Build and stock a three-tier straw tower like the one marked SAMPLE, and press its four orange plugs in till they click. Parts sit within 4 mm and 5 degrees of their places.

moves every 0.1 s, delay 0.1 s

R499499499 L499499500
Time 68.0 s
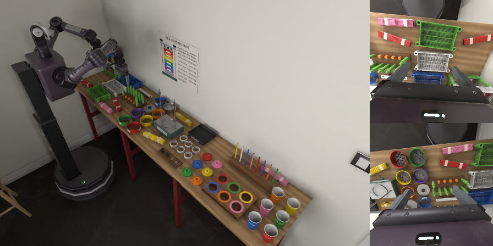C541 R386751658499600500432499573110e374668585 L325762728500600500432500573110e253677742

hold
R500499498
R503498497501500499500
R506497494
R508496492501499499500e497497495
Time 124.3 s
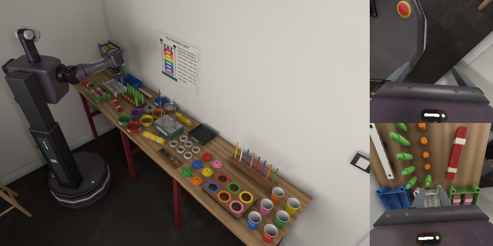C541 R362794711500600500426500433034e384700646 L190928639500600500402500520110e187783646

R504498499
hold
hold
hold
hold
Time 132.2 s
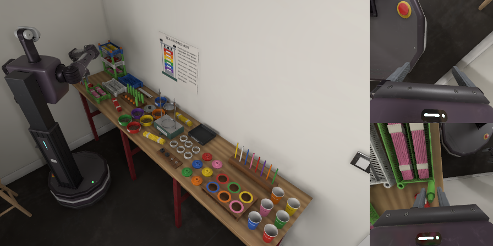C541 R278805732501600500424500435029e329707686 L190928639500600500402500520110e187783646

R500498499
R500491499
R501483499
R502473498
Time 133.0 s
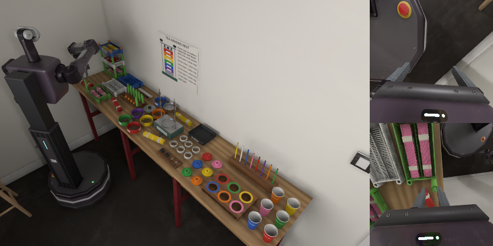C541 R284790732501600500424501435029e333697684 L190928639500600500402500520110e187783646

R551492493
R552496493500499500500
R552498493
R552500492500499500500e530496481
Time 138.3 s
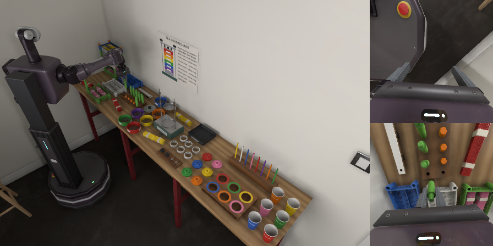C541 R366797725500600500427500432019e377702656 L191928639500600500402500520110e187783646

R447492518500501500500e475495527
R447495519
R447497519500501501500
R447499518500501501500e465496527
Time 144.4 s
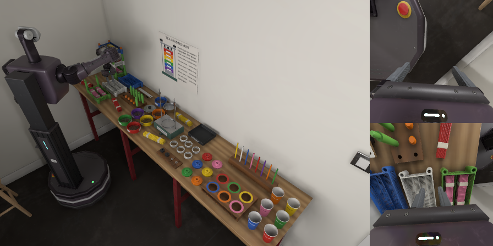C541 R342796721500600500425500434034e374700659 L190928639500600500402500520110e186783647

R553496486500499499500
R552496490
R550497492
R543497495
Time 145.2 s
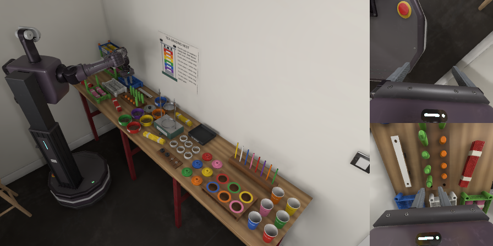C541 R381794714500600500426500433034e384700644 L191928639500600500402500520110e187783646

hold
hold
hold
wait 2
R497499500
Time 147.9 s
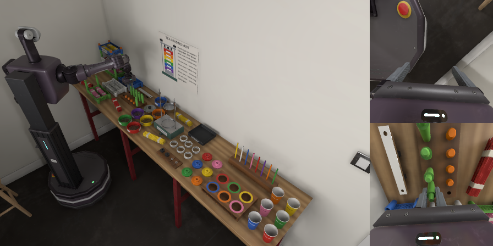C541 R382810715500600500427500431019e383707648 L191928639500600500402500520110e187783646

hold
R499490499
R499482499
R496476497
R490475495
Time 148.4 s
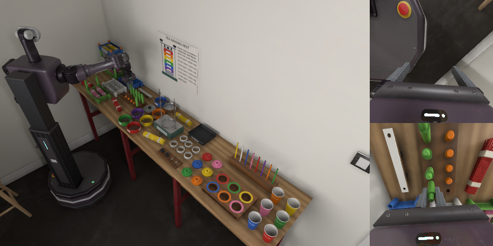C541 R382805715500600500427500431019e383706647 L191928639500600500402500520110e187783646

R474478491
R459483486500501500500
R452488483
R449492483500501500500
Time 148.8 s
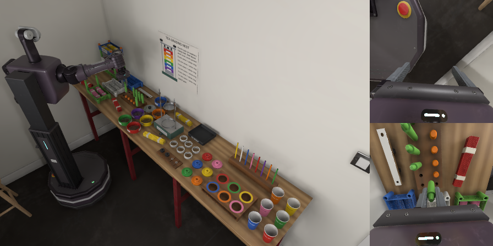C541 R369797710501600500427501432019e385703643 L191928639500600500402500520110e187783646

R449495483
R449497483500501501500e496497508
R449498482
R449498482500501501500
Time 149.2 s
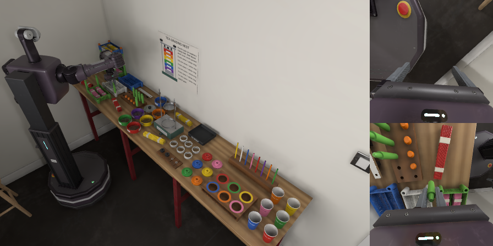C541 R347795703501600500426501433019e385702644 L190928639500600500402500520110e187783646

R449499483e487491521
R450500483500501500500e483488525
R454501484
R461502486500501501500
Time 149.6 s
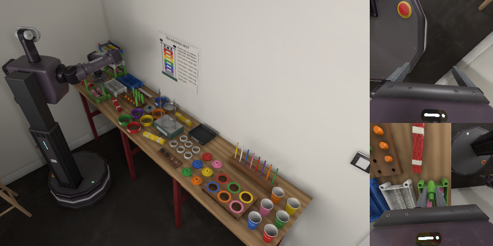C541 R325795695501600500425501434019e380699652 L191928639500600500402500520110e187783647

R471503490500501501500
R480504493
R489505496
R496505498
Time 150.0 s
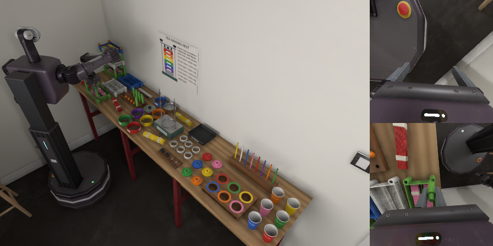C541 R314797691500600500424500435019e374700659 L190928639500600500402500520110e186783647

R499504498
hold
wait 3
R501499500
R502499500
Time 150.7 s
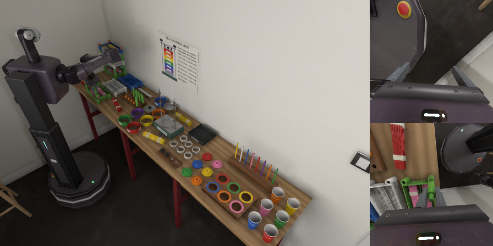C541 R313798691500600500424500435019e374701660 L190928639500600500402500520110e186783647

hold
hold
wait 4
R499503499
R497507500
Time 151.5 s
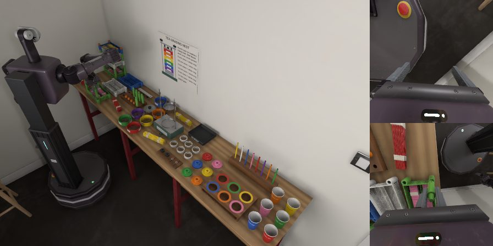C541 R313798691500600500424500435019e374701660 L190928639500600500402500520110e186783647

R498508500
R499508499
R500508498
R500508499
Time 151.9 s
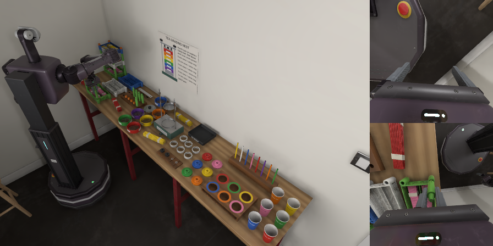C541 R313802691500600500424500435019e373703661 L190928639500600500402500520110e186783647

R500508499e496501504
R500507499
hold
R500501499
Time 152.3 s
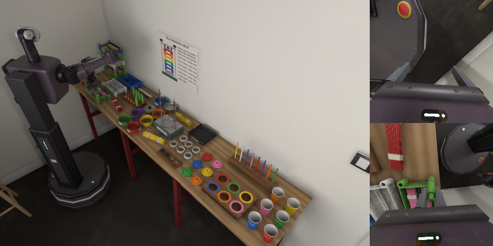C541 R313805691500600500424500435019e372704662 L190928639500600500402500520110e187783646

hold
hold
R500500499500500500510
hold
hold
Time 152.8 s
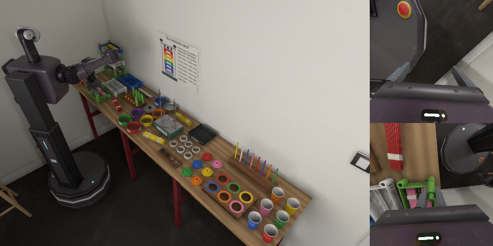C541 R313806691500600500424500435019e372704662 L190928639500600500402500520110e187783646

hold
R500495499
R500487499
R503476500
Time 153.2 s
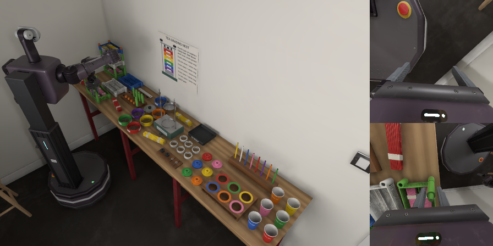C541 R313804691500600500424500435029e372704662 L190928639500600500402500520110e187783646

R507465501
R518463502500500500505e510477481
R532469504e512474474
R544478507e513480470
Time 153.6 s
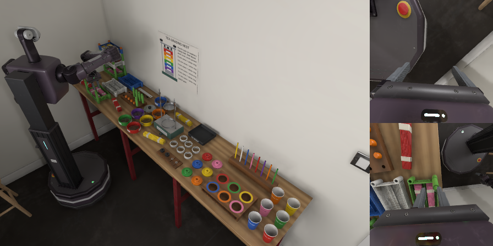C541 R318790692500600500424500435029e376697657 L190928639500600500402500520110e187783646

R550487509e515493470
R551494509e514501473
R552500509499499500500
R551503509
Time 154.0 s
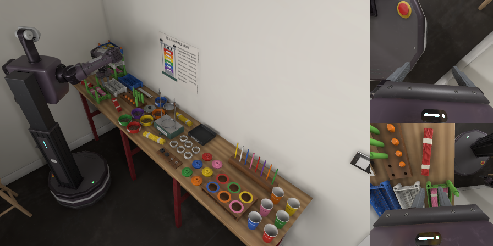C541 R340786697500600500424500435034e383692643 L191928639500600500402500520110e187783646

R551504509
R551506509501499499500
R551508509
R550509508
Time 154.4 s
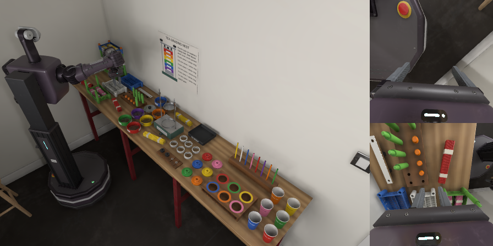C541 R363788702499600500425500434034e387696636 L191928639500600500402500520110e187783647

R548509508
R542509508
R533508506
R524505504500499499500
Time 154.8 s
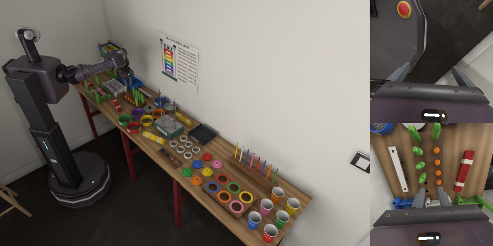C541 R383793706499600500425499434034e387698635 L191928639500600500402500520110e187783647

R515503502
R507501501
hold
hold
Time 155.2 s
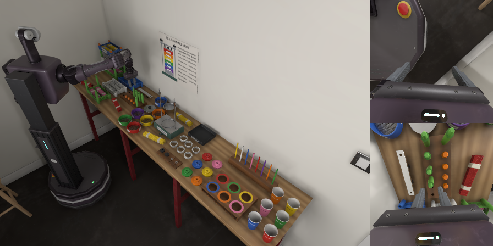C541 R389794707500600500426500433034e387699637 L191928639500600500402500520110e187783647

R499499499
hold
hold
hold
R498499499
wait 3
R499505499500499500500
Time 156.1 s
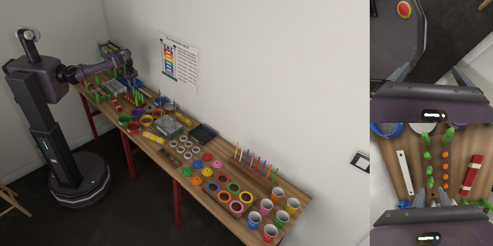C541 R389794707500600500426500433034e387699637 L191928639500600500402500520110e187783647

R500512499500498500500
R500520499
R499524499
R499524499e500514505
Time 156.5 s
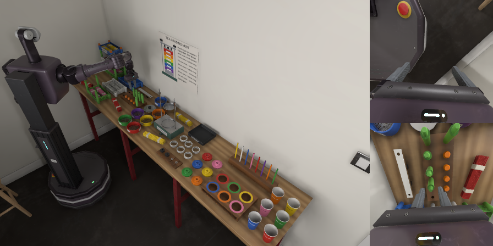C541 R389801707500600500427500432034e387701638 L191928639500600500402500520110e187783647

R499521499e500517505
R499515499e500512503
R500509499
hold
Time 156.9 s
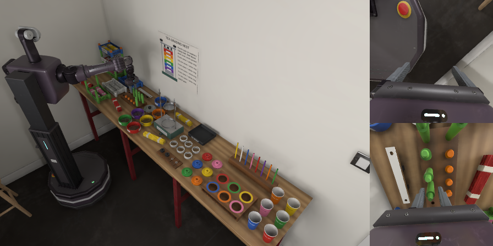C541 R389810707500600500427500432034e387707640 L191928639500600500402500520110e187783646

R499500500
R498499500500500500466
hold
hold
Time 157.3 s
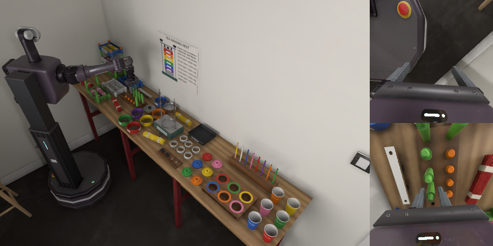C541 R389810707500600500427500432034e387708640 L191928639500600500402500520110e187783646

hold
hold
hold
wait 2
R499490499
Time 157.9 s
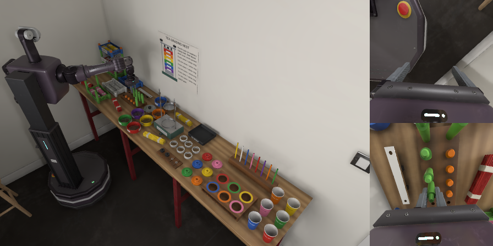C541 R389810707500600500427500432019e387708640 L191928639500600500402500520110e187783646

R498481499
R490474499
R478473500
R463478501500501500500
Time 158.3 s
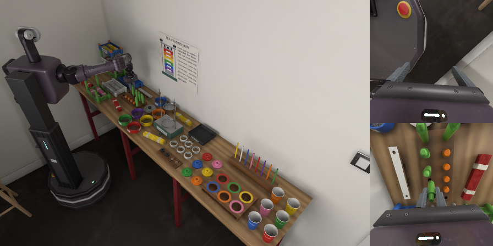C541 R386802707500600500427500432019e387705638 L191928639500600500402500520110e187783646

R451485501500502500500
R445490501e494493513
R444493501500502500500
R444495502
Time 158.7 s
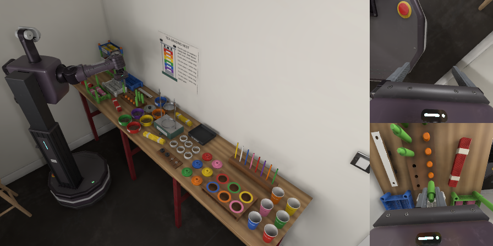C541 R365796707500600500426500433019e386703640 L191928639500600500402500520110e187783647

R445497501500501500500
R449499501500501501500
R454501501500502501500
R465502500e488498519
